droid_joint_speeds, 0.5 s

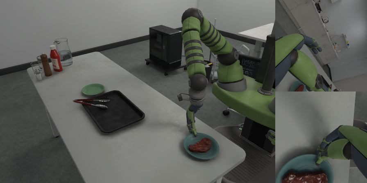R joints -7 44 23 104 139 -54 -8, 576 20 31, 23 55 -80, -37 -71 -60, 0, tips 15 40 146, 23 53 143, 7 55 142. L joints 36 10 -1 129 97 69 -56, 540 316 277, 30 -95 10, -95 -29 13, 118, tips 15 27 141, 23 -110 144, 6 -110 144. Torso joints 299. Camera 1210 548 742, -45 -73 -51, -84 54 -4

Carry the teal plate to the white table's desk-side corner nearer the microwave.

[-0.05, 0.01, -0.04, 0.00, -0.05, -0.03, 0.06, 1.00, -0.007, -0.039, 0.006, 0.005, 0.024, 0.012, 0.001, 0.013, 0.007, 0.00, 0.00, 0.00, 0.00, 0.00, 0.00, 0.00, 0.00, 0.000, 0.000, 0.000, 0.000, 0.000, 0.000, 0.000, 0.000, 0.000, 0.000]
